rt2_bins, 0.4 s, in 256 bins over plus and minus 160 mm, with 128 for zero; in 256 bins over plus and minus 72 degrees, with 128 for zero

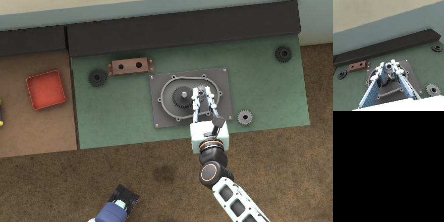R 546 114 146, 61 53 -60, 66 -75 0, 21. Camera 370 102 1427, 6 5 -100, 58 -82 -1

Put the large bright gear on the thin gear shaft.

0 127 128 109 129 129 128 254
